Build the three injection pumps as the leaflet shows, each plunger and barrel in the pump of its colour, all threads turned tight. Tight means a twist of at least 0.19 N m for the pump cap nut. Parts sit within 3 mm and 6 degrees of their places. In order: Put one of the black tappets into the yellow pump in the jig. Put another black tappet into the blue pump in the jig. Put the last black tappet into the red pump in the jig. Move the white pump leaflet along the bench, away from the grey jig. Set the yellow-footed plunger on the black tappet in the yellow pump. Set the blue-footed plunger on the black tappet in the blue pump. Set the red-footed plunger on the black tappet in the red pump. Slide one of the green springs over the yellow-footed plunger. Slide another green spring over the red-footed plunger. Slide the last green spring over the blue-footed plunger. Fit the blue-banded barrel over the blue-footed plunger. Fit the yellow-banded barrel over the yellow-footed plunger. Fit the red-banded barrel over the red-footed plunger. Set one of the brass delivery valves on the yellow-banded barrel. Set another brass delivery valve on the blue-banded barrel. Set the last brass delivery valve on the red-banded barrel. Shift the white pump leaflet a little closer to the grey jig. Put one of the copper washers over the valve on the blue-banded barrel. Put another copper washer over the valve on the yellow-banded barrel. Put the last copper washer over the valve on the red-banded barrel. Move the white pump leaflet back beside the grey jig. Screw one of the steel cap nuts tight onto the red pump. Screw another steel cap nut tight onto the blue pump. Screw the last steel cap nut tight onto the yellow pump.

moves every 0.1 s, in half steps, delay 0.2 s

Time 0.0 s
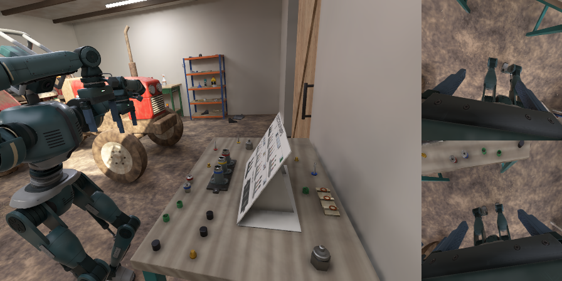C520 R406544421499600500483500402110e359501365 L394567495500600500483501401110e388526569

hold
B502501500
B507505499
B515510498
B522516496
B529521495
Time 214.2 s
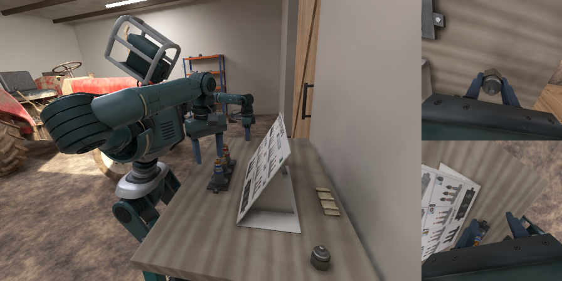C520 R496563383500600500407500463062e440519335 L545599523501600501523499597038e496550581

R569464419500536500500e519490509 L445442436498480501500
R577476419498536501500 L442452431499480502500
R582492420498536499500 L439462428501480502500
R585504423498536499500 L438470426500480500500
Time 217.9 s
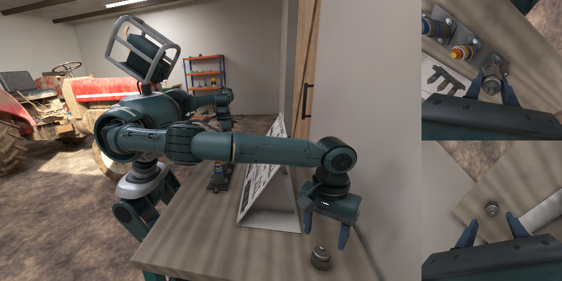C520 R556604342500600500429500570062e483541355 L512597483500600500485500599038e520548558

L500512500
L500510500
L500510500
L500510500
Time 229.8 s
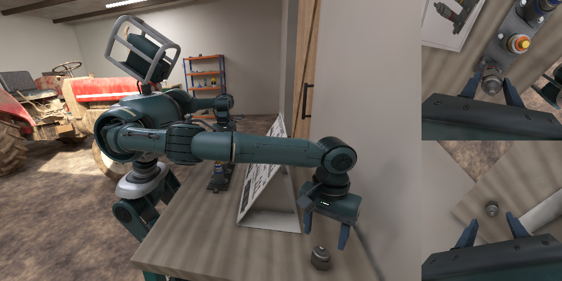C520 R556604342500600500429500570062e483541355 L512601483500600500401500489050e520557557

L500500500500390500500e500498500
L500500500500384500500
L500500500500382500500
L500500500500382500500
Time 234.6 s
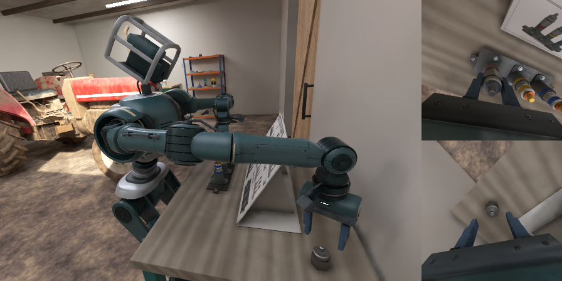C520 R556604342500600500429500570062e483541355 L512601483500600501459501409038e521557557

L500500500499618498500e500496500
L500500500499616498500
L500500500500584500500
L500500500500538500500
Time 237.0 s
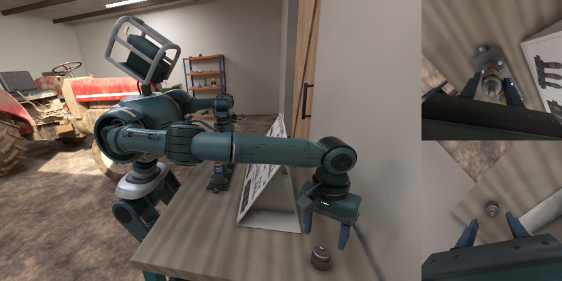C520 R556604342500600500429500570062e483541355 L512601483500600500570500429050e521557557

L500500500500382500500e500494500
L500500500500382500500
L500500500500382500500
L500500500500382500500
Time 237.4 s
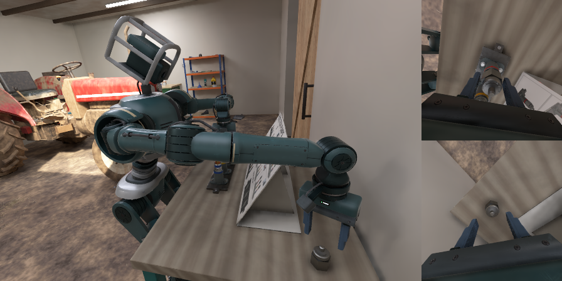C520 R556604342500600500429500570062e483541355 L512601483500600500600500508050e520556557

L500500500500382500500
L500500500500384500500e501496502
L500500500500382500500
L500500500501382502500
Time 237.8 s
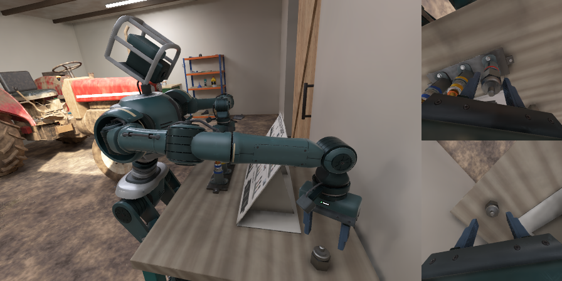C520 R556604342500600500429500570062e483541355 L512601483501600500549499587050e521557557

L500500500499382502500
L500500500500382500500
L500500500500396500483
L500500500500440500500e500494500
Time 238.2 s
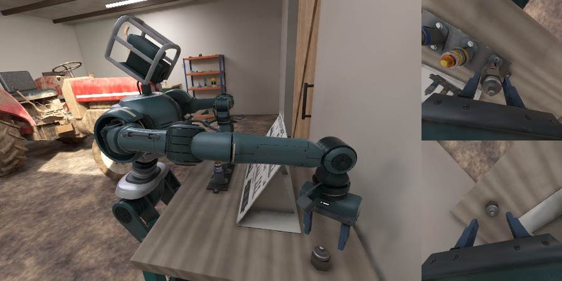C520 R556604342500600500429500570062e483541355 L512601483500600500475500597050e520557557

L500500500
L500500500500498500500
hold
hold
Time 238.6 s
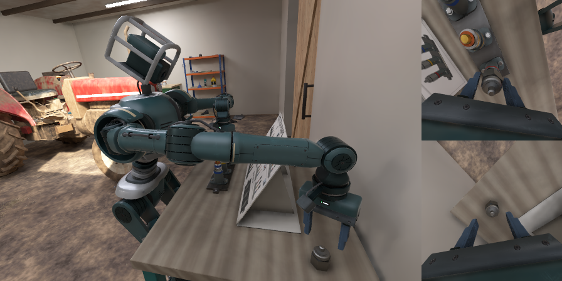C520 R556604342500600500429500570062e483541355 L512601483500600500441500581047e520556557

hold
hold
L500500500500514500500
L500500500500558500500
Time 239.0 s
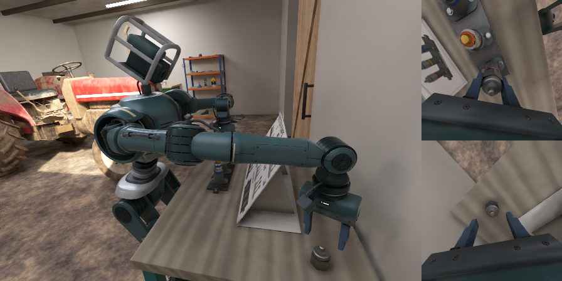C520 R556604342500600500429500570062e483541355 L512601483500600500441500581038e520556557

L500500500500598500500
L500500500500614500500
L500500500499618498500
L500500500499620498500e500496500
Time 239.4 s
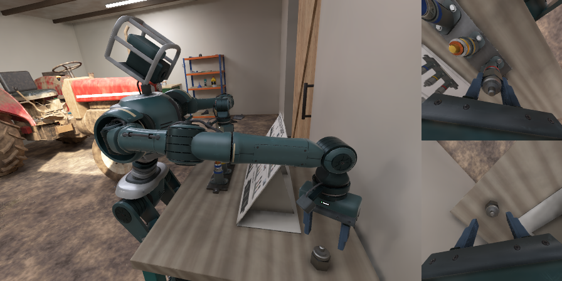C520 R556604342500600500429500570062e483541355 L512601483500600500497500600038e520557557

L500500500499620498500
L500500500499618498500
L501500502499618498500
L501500502499618498500
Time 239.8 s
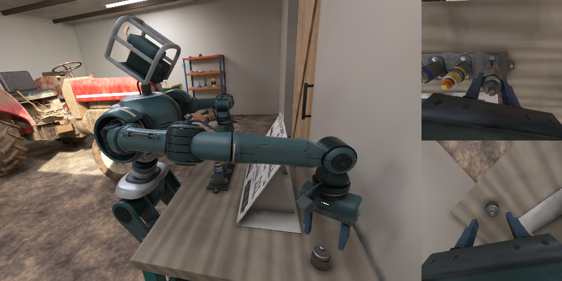C520 R556604342500600500429500570062e483541355 L512601482500600500575500566038e521557557

L501500502499618498500e499496502
L501500502499620498500
L501500502499618498500
L501500502499618498500
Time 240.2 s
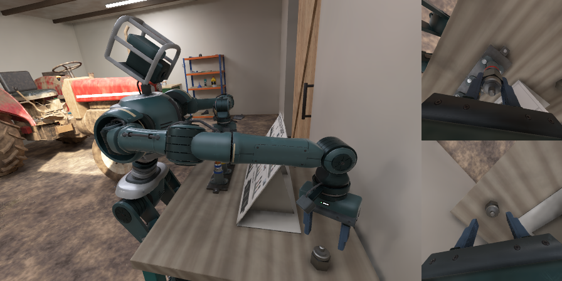C520 R556604342500600500429500570062e483541355 L512601482500600500599500485038e521557557

L501500502499618498500
L501500502499618498500e499494502
L501500502499618498500
L501500502499618498500
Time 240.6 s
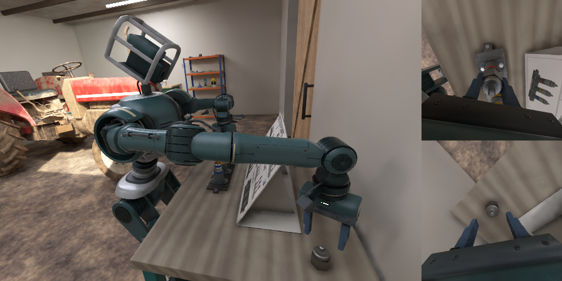C520 R556604342500600500429500570062e483541355 L512601483500600500552500415038e521557557

L501500502499620498500
L501500502499618498500
L500500500499618498500
L500500500499620498500
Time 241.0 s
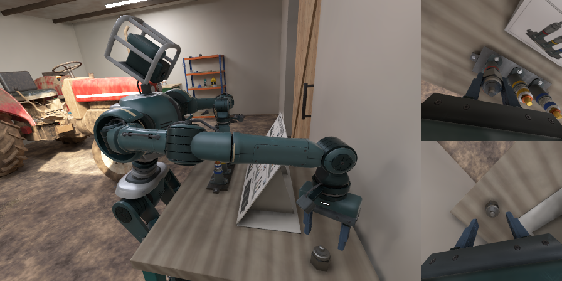C520 R556604342500600500429500570062e483541355 L512601483500600501479501402038e521557557

L500500500498620501500e499494502
L500500500500618500500
L500500500500604500500
L500500500498560501500
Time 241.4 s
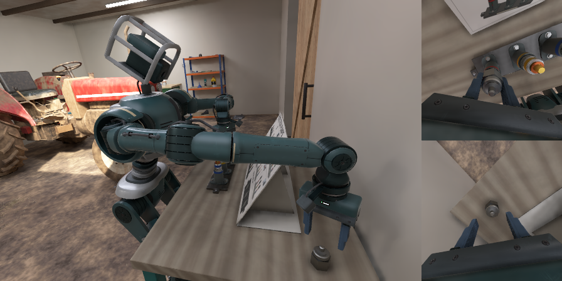C520 R556604342500600500429500570062e483541355 L512601483500600501407500464038e521556557

hold
hold
L500500500500500500512
hold
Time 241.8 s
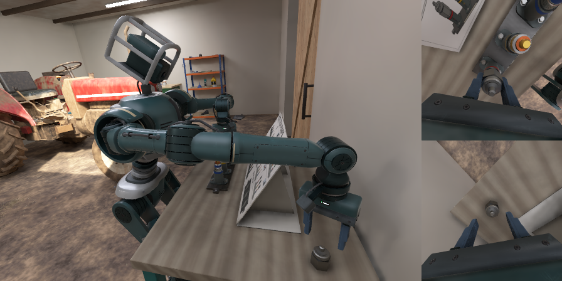C520 R556604342500600500429500570062e483541355 L512601483500600500401500489038e521557557

hold
hold
hold
L500500500500468500500
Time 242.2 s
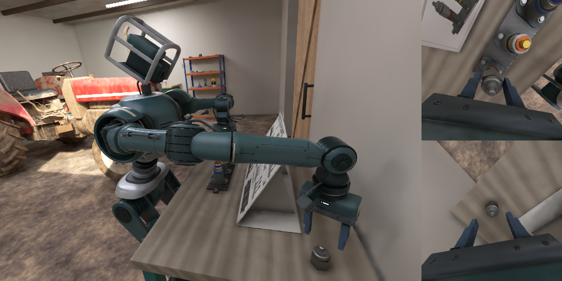C520 R556604342500600500429500570062e483541355 L512601483500600501401500489050e521557557

L500500500500424500500
L500500500500398500500
L500500500500394500500e500496500
L500500500500392500500
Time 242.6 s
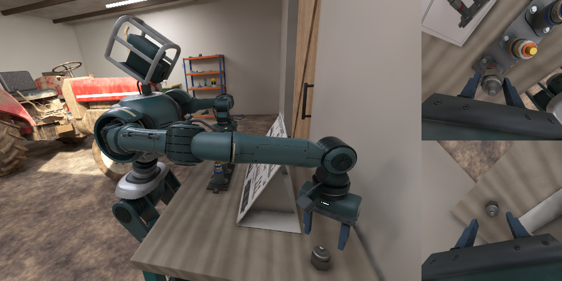C520 R556604342500600500429500570062e483541355 L512601483500600501415500447050e520557557

L500500500500392500500
L500500500500390500500
L500500500500390500500
L500500500498390501500e498494501
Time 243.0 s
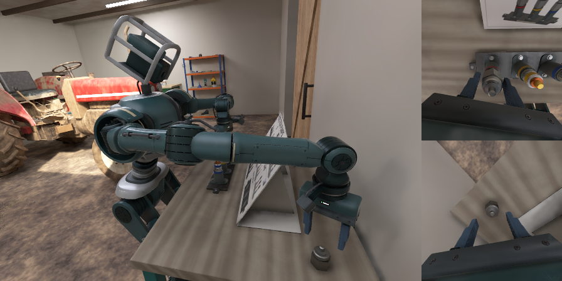C520 R556604342500600500429500570062e483541355 L512601483500600501470501405050e521557557

L500500500498392501500
L500500500500392500500
L500500500501392502500
L500500500501390502500
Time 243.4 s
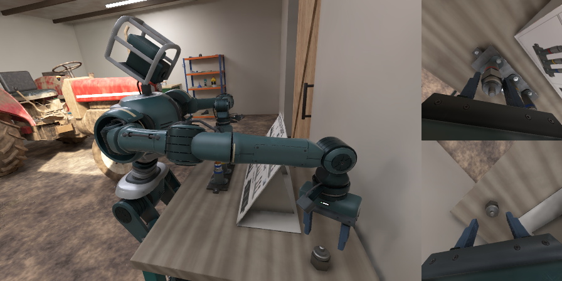C520 R556604342500600500429500570062e483541355 L512601483500600500548500412050e520557557

L500500500500390500500
L500500500500392500500e499498498
L500500500500392500500
L500500500500390500500
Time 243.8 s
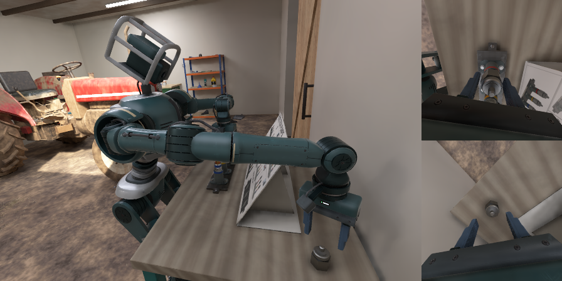C520 R556604342500600500429500570062e483541355 L512601483500600500597500474050e520557557

L500500500500390500500
L500500500500390500500e501494502
L500500500500392500500
L500500500500392500500
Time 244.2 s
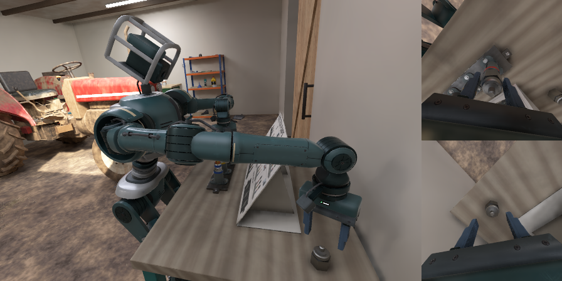C520 R556604342500600500429500570062e483541355 L512601483500600500580500560050e520557557

L500500500500392500500
L500500500500392500500
L500500500501392502500
L500500500501392502500e501494502
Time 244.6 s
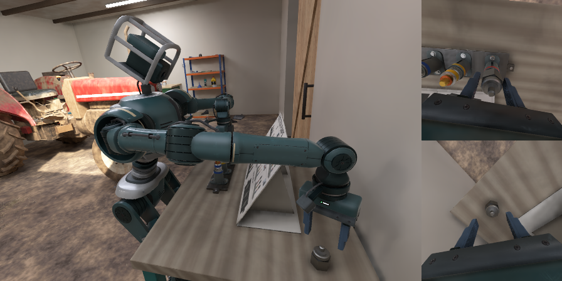C520 R556604342500600500429500570062e483541355 L512601483501600500522500598050e520557557

L500500500500392500500
L500500500500422500500
L500500500500466500500
hold
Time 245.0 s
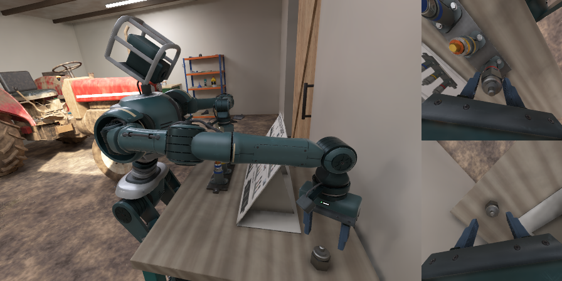C520 R556604342500600500429500570062e483541355 L512601483500600500447500585050e520557557

L500500500500500500483
hold
hold
hold
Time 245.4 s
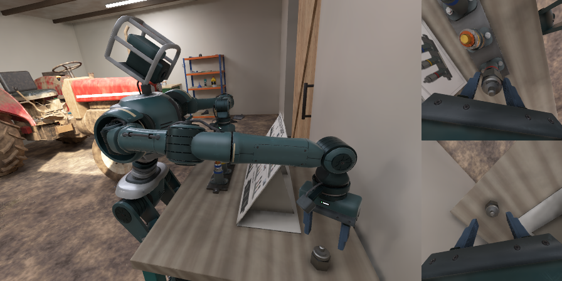C520 R556604342500600500429500570062e483541355 L512601483500600500441500581044e520557557

L500500500500502500500
L500500500500534500500
L500500500500576500500
L500500500500602500500
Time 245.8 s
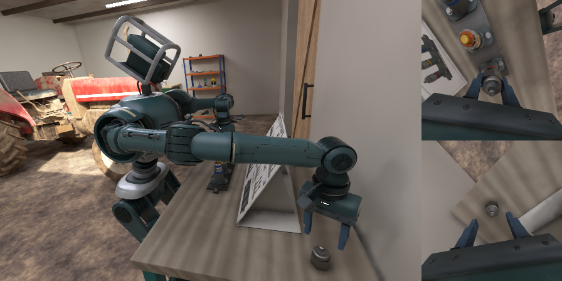C520 R556604342500600500429500570062e483541355 L512601483500600500444500583038e520557557

L500500500500608500500
L500500500499610498500
L500500500499610498500e500494500
L500500500499610498500
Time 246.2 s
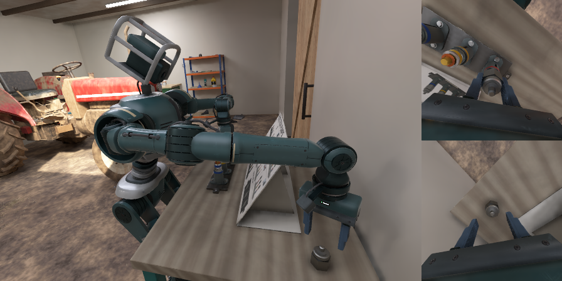C520 R556604342500600500429500570062e483541355 L512601483500600500514500599038e521557557

L500500500499610498500
L501500502499610498500
L501500502499612498500
L501500502500610500500
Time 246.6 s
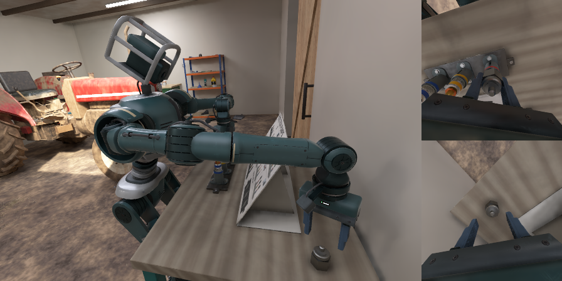C520 R556604342500600500429500570062e483541355 L512602483500600500587500549038e521557557

L501500502500610500500e499494504
L501500502500610500500
L501500502500612500500
L501500502499610498500
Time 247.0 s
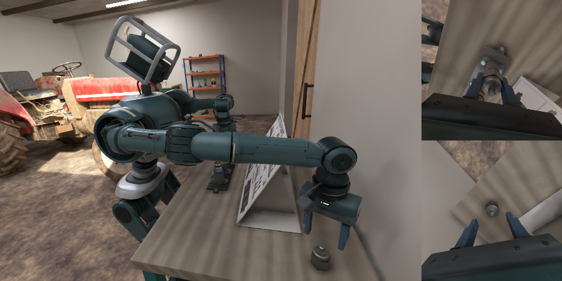C520 R556604342500600500429500570062e483541355 L512602483500600501598500481038e521556557

L501500502499610498500
L501500502500610500500
L501500502500610500500
L501500502500610500500e499496504
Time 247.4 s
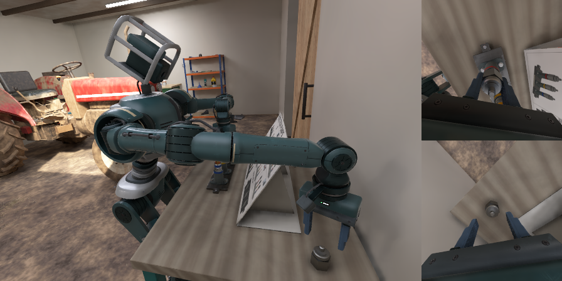C520 R556604342500600500429500570062e483541355 L512602483500600501544500410038e521557557

L500500500500610500500
L500500500498586501500
L500500500498554501500
L500500500500534500500
